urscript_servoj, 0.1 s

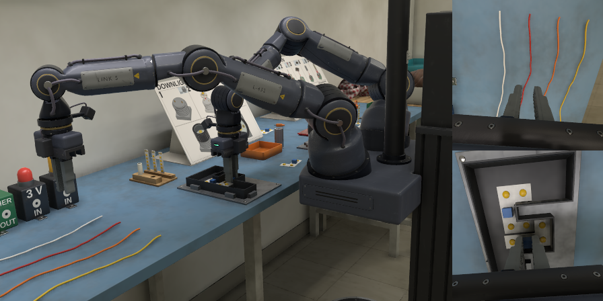R joints -40 73 27 74 -44 63 -97, 345 238 34, 0 0 -100, -1 -100 0, 13. L joints 48 51 -13 23 -2 90 35, 420 713 142, -1 0 -100, -100 0 1, 18. Torso joints 468. Base. Camera -488 1276 486, 61 -75 -27, -78 -62 -6
servoj([-0.6975, 1.2782, 0.4785, 1.2834, -0.7711, 1.0921, -1.6889]) # right
rq_move(225) # right
servoj([0.8304, 0.8954, -0.2244, 0.4081, -0.0305, 1.5651, 0.6161]) # left
rq_move(213) # left
set_torso([0.468])
set_base([0.000, 0.000, 0.0000])

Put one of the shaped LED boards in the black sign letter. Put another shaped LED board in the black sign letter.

servoj([-0.6968, 1.2868, 0.4749, 1.2829, -0.7753, 1.0839, -1.6876]) # right
rq_move(239) # right
